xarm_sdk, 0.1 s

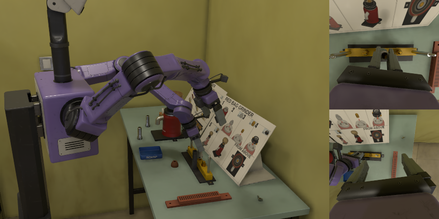R 567 -230 333, 44 1 -90, 3 -100 0, 94. L 628 -47 100, 40 -15 -90, -36 -93 0, 21. Base. Camera -103 -1210 814, 40 84 -36, 91 -42 1
right.set_servo_cartesian([567.2, -230.0, 333.5, 180.0, -26.1, 1.8])
right.set_gripper_position(850)
left.set_servo_cartesian([627.9, -46.9, 100.0, 179.8, -25.3, -20.8])
left.set_gripper_position(193)
base.move(0.0, 0.0, 0.0)

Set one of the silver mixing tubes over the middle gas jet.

right.set_servo_cartesian([567.4, -229.9, 333.4, 179.9, -26.1, 1.8])
left.set_servo_cartesian([627.1, -47.2, 98.8, 179.8, -25.3, -20.8])
left.set_gripper_position(310)
